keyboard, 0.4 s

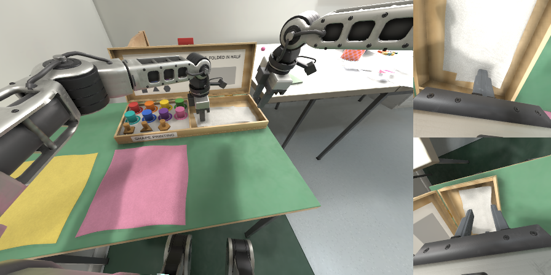R 185 262 431, -9 96 25, 13 26 -96, 40. L -17 362 449, 4 100 8, 15 7 -99, 0. Base. Head 4 47. Camera 385, 0 73 68, 100 0 0

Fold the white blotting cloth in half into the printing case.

L> r19
